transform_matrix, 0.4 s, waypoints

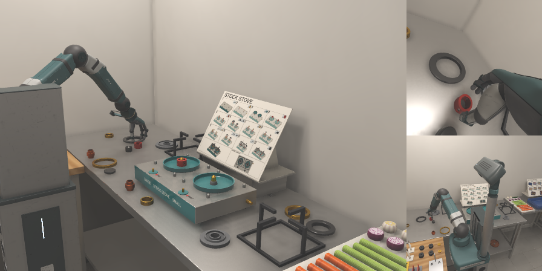R 298 -607 51, 0 0 -100, 35 -94 0, 56, tips 15 11 124, 24 82 125, 6 82 125. Base. Camera -1604 279 695, 79 -54 -29, -56 -83 1
matrix: 0.938 0.348 -0.003 0.298 0.348 -0.938 0.001 -0.607 -0.003 -0.002 -1.000 0.051; gripper: 0.056; thumb: 0.015 0.011 0.124; index: 0.024 0.082 0.125; middle: 0.006 0.082 0.125
base: 0.000 0.000 0.000

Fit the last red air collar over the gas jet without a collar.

matrix: 0.937 0.348 -0.002 0.299 0.348 -0.937 0.002 -0.607 -0.002 -0.002 -1.000 0.024; gripper: 0.043; thumb: 0.015 0.018 0.125; index: 0.024 0.074 0.125; middle: 0.006 0.074 0.125
